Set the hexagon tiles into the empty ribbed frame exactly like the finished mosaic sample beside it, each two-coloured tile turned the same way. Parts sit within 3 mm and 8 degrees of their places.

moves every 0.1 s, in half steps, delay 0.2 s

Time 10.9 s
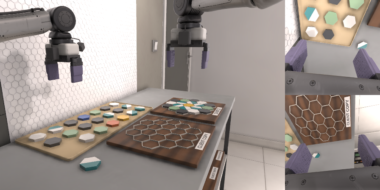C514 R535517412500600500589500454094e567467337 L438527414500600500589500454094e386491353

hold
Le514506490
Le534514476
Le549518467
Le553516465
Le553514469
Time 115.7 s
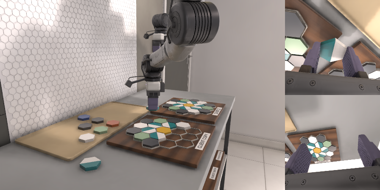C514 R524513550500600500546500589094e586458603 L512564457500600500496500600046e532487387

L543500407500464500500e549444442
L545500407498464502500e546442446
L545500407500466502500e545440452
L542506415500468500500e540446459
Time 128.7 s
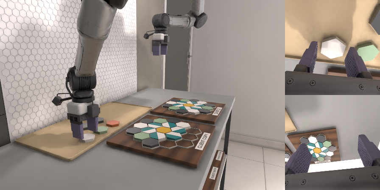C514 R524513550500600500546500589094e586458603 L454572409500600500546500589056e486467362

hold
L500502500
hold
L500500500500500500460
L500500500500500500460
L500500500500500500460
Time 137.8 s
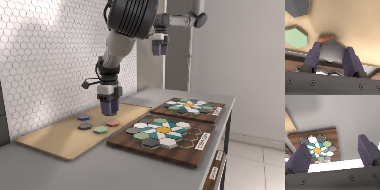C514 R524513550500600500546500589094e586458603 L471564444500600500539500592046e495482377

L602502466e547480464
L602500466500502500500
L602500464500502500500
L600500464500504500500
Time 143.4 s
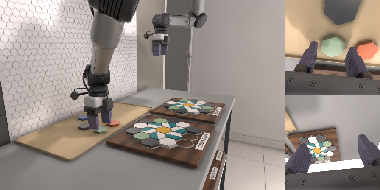C514 R524513550500600500546500589094e586458603 L463570425500600500547500588056e488473367

hold
L502500502
L502502502
hold
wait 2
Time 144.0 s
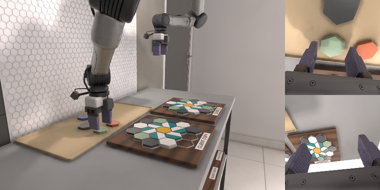C514 R524513550500600500546500589094e586458603 L463570425500600500547500588056e489473367

L500508500
L500518500
L500518500
L500512500
L500506498
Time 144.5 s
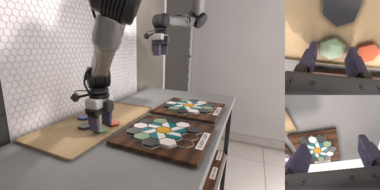C514 R524513550500600500546500589094e586458603 L463573425500600500547500588056e489474368

hold
hold
L500500500500500500460
L500500500500500500460
L500500500500500500460
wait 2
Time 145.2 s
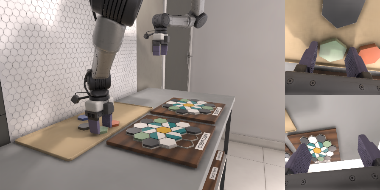C514 R524513550500600500546500589094e586458603 L463574425500600500547500588056e489474369

L500500500500500500460
L500500500500500500490
L500500500500500500490
L500498500500500500490
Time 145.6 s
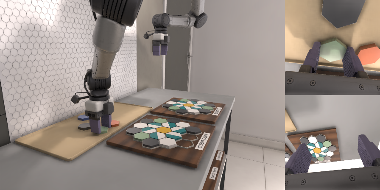C514 R524513550500600500546500589094e586458603 L463574425500600500547500588046e489474369

L502486500
L506474499
L527466492
L553462485
L582466479
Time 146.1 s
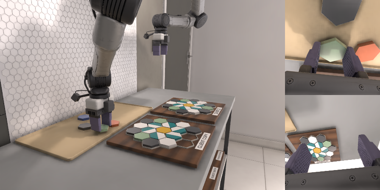C514 R524513550500600500546500589094e586458603 L464571425500600500547500588046e489473367

L600472476
L611484473
L611494473
L611500473500498500500e553484479
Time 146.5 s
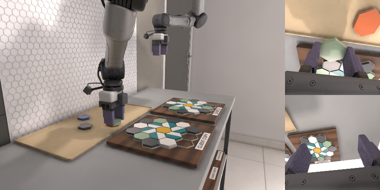C514 R524513550500600500546500589094e586458603 L479564421500600500547500588046e496468359

L611502473
L611502473
L611500473
L611500473
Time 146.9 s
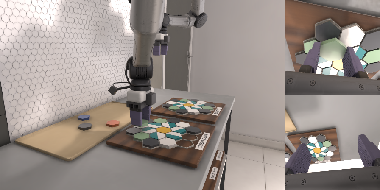C514 R524513550500600500546500589094e586457603 L502563416500600500546500589046e507464354

L609500473
L596508475498498500500e557490498
L579514481
L556516488
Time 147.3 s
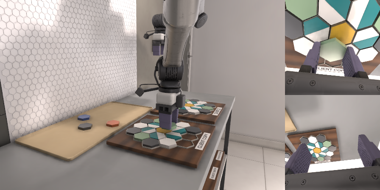C514 R524513550500600500546500589094e586457603 L525564410500600501547500589046e522461351

L538512491
L517508494
hold
hold
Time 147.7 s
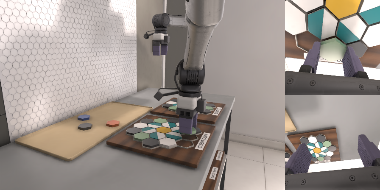C514 R524513550500600500546500589094e586458603 L538566407500600500546500589046e530460352

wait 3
L498498500
hold
L498500500
hold
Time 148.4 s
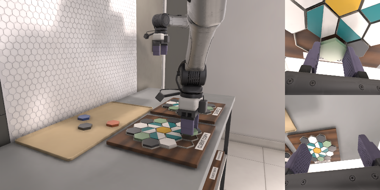C514 R524513550500600500546500589094e586458603 L538567407500600500546500589046e530460352

hold
L500508500
L502516500502500500500
L502518500
L500512500
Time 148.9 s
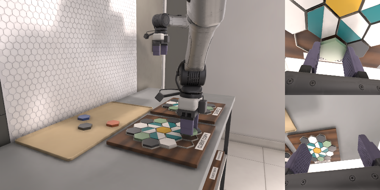C514 R524513550500600500546500589094e586458603 L538567407500600500546500589046e530461353

L498506500
L500502500500500500510
hold
hold
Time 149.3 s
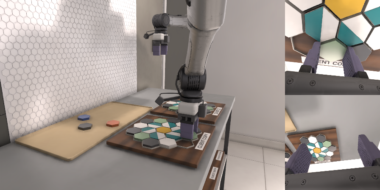C514 R524513550500600500546500589094e586458603 L538570407500600500546500589046e531462354

hold
hold
hold
hold
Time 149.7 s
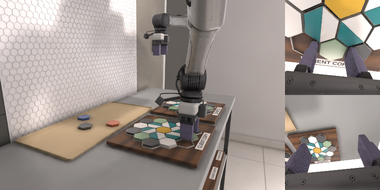C514 R524513550500600500546500589094e586458603 L538570407500600500546500589056e531462354

L498488500
L492476501
L473474506
L451482515
L424492524500502500500
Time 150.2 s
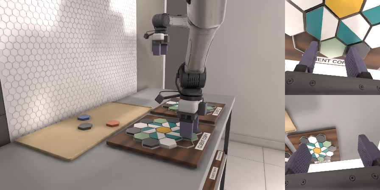C514 R524513550500600500546500589094e586458603 L538568407500600500546500589056e530461353

L405498529e435518505
L395500530
L395500532
L397500532500502500500
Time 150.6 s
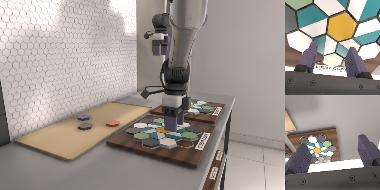C514 R524513550500600500546500589094e586458603 L524565411500600500547500589056e521462352

L397500532
L397500530500502500500
L397500530
L397500530500502500500
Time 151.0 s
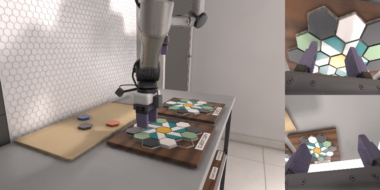C514 R524513550500600500546500589094e586458603 L502565417500600500547500588056e508466355

L397500532
L397500530e441514532
L397500532500502500500
L395504530
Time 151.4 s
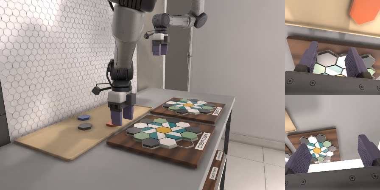C514 R524513550500600500546500589094e586458603 L480565424500600500548500588056e497470361

L401510530
L411516528
L426518524
L447516515500502500500
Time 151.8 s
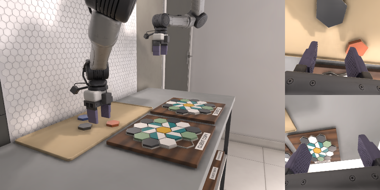C514 R524513550500600500546500589094e586458603 L456567431500600500549500587056e484474371

L466512509
L483508504
hold
hold
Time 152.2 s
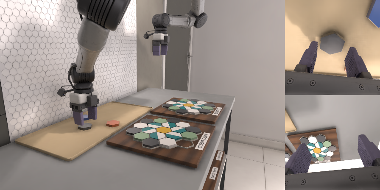C514 R524513550500600500546500589094e586458603 L447570433500600500550500587056e480476376

hold
hold
L500510500
L500520500500498500500
L502520500
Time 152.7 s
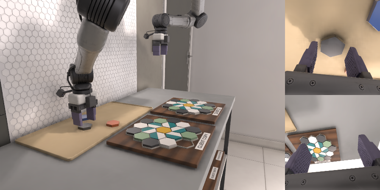C514 R524513550500600500546500589094e586458603 L446570434500600500550500587056e480476376

L500512500
hold
hold
L500500500500500500460
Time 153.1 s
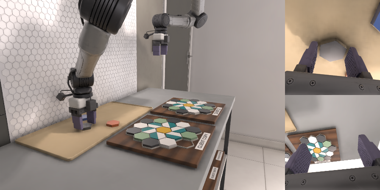C514 R524513550500600500546500589094e586457603 L446574434500600500549500587056e480478378

L500500500500500500460
L500500500500500500460
hold
L502500500500500500460
L500500500500500500490
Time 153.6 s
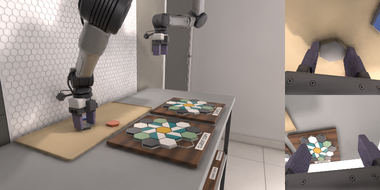C514 R524513550500600500546500589094e586458603 L446574434500600500549500587047e480478379

L500498500500500500490
L502486498500500500490
L506474497
L524466489
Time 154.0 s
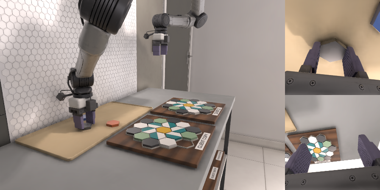C514 R524513550500600500546500589094e586458603 L446573434500600500549500587046e480478379

L545464480
L571466468500498500500
L586472460
L597484455
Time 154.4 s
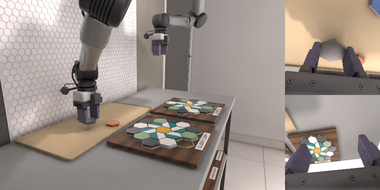C514 R524513550500600500546500589094e586457603 L453566431500600500549500587046e482474372

L599496455
L599502457500498500500e540476459
L597502457
L595500457
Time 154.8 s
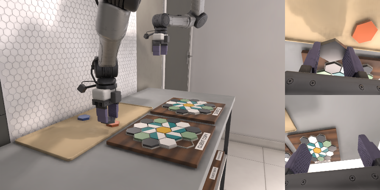C514 R524513550500600500546500589094e586457603 L473563422500600500548500588046e491468361

L597500457
L597500457500498500500
L597500457
L597500455
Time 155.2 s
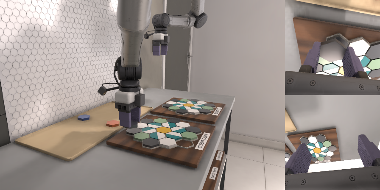C514 R524513550500600500546500589094e586458603 L493564413500600500548500588046e500463354

L597500457
L597500457500498498500
L595502457
L584508461498498500500e548484493
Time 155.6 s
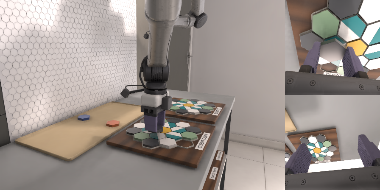C514 R524513550500600500546500589094e586458603 L516564403500600501547500588046e515457348

L571514470
L547516480
L530512486
L513506492
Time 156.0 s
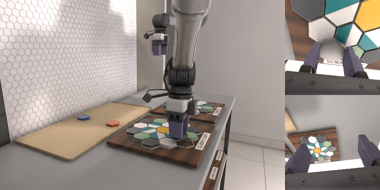C514 R524513550500600500546500589094e586458603 L530566397500600500546500589046e522455347

L505502497
hold
hold
L498508502
L498518502
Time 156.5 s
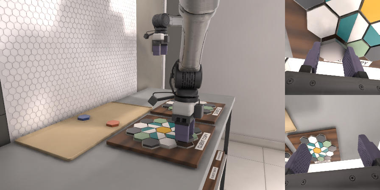C514 R524513550500600500546500589094e586458603 L532567395500600500546500589046e525455347

L498518502
L500512500
hold
L500502500502500500510
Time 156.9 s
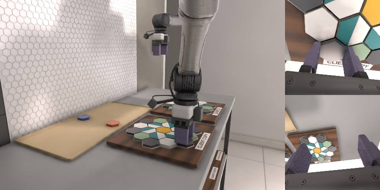C514 R524513550500600500546500589094e586458603 L532570396500600500546500589046e526457349

hold
hold
hold
hold
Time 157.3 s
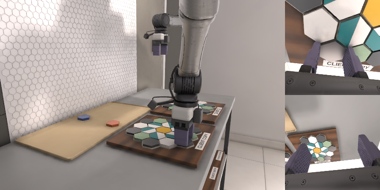C514 R524513550500600500546500589094e586458603 L532570396500600501546499589046e526457349

hold
hold
L500490500
L502478500500500500537
L508466501
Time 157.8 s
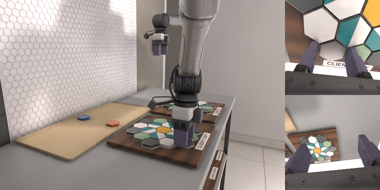C514 R524513550500600500546500589094e586458603 L532570396500600501546499589056e526457349

L516458504
L529440510
L539420512e512456475
L543410512e497454475
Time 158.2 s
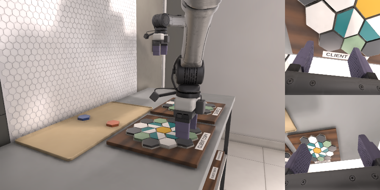C514 R524513550500600500546500589094e586458603 L534562396500600501546499589074e526453346

L542410514e475462476
L542410514e460474482
L542414514e458482486
L535428511e465490493
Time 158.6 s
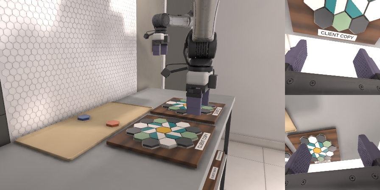C514 R524513550500600500546500589094e586457603 L543544399500600501546499589093e525444341

L523450507e478494497
L512476504e488498498
Le494502501
L500500500
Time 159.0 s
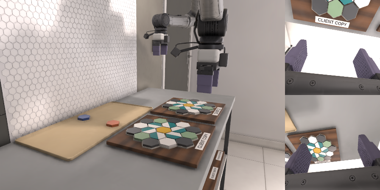C514 R524513550500600500546500589094e586458603 L549531401500600501546500589093e518441339

L500500500
hold
hold
hold
L502500500
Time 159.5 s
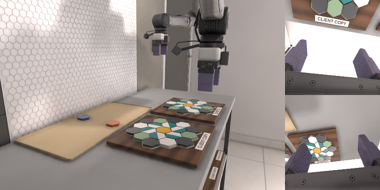C514 R524513550500600500546500589094e586458603 L550530401500600501546499589093e517441339

hold
hold
hold
hold
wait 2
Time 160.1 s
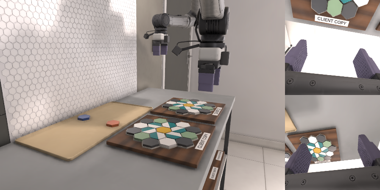C514 R524513550500600500546500589094e586458603 L550530401500600501546499589093e518441339

hold
hold
hold
hold
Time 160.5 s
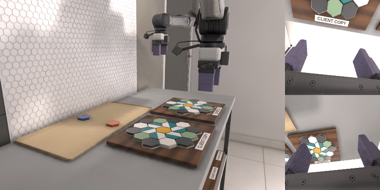C514 R524513550500600500546500589094e586458603 L550530401500600501546499589093e518441339

done
